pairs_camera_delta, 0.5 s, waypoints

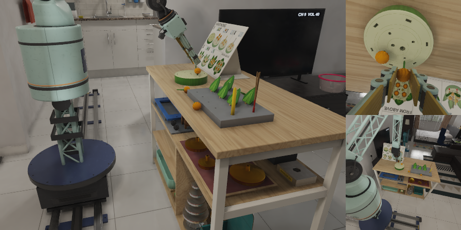R 111 -287 1337, 55 68 48, -30 -38 88, 30. Camera 1119, 0 -92 -40

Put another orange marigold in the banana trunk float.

position x=+0 y=+12 z=+5 rotation rx=+0.1 ry=+0.3 rz=+0.1 grip=-9
